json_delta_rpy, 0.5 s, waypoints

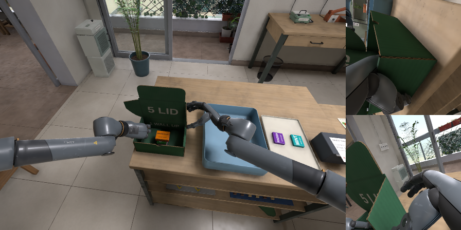R 573 -68 923, 7 89 -45, 98 3 21, 79, tips 17 -3 123, 28 93 125, 6 93 125, -17 93 121. L 570 149 802, 60 2 -80, 4 100 6, 3, tips 16 -35 123, 24 -54 123, 6 -55 124, -13 -56 120. Base. Head 0 49. Camera 124 -1 1438, 66 0 -75, 0 -100 0

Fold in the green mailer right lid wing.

{"right": {"position": {"x": 1.7, "y": 37.1, "z": 19.3}, "rotation": {"roll": 2.5, "pitch": 1.3, "yaw": 6.9}, "grip": 0.25, "thumb": {"thumb_x": 1.0, "thumb_y": 41.3, "thumb_z": -4.0}, "index": {"index_x": -1.7, "index_y": -22.6, "index_z": -1.4}, "middle": {"middle_x": 0.0, "middle_y": -13.7, "middle_z": -1.2}, "ring": {"ring_x": 0.2, "ring_y": -8.6, "ring_z": 0.0}}, "left": {"position": {"x": 0.3, "y": 2.7, "z": -12.9}, "rotation": {"roll": 0.7, "pitch": 0.6, "yaw": 0.6}, "grip": 0.00, "thumb": {"thumb_x": 6.1, "thumb_y": -31.3, "thumb_z": -14.8}, "index": {"index_x": -0.9, "index_y": 14.3, "index_z": -6.4}, "middle": {"middle_x": 0.0, "middle_y": 8.1, "middle_z": -3.8}, "ring": {"ring_x": 0.0, "ring_y": 3.7, "ring_z": -1.8}}, "base": {"forward": 0.1, "left": 0.0, "turn_left": 0.0}}
